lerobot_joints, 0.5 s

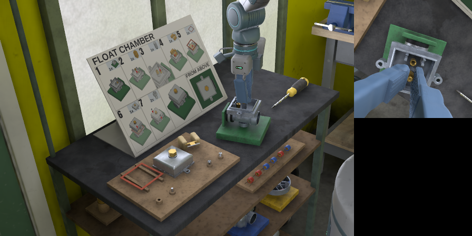R joints 29 38 104 0 37 141, 509 -265 109, 0 -1 -100, 18 -98 1, 8. Torso joints 262. Base. Camera 19 759 745, 50 -69 -52, -83 -55 -7
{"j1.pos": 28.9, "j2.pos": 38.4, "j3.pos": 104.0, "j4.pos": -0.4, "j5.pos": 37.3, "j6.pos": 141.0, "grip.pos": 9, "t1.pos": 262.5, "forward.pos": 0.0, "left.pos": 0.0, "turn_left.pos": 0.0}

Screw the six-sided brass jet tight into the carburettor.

{"j1.pos": 29.2, "j2.pos": 38.4, "j3.pos": 103.6, "j4.pos": 0.2, "j5.pos": 38.1, "j6.pos": 140.2, "grip.pos": 23, "t1.pos": 262.5, "forward.pos": 0.0, "left.pos": 0.0, "turn_left.pos": 0.0}
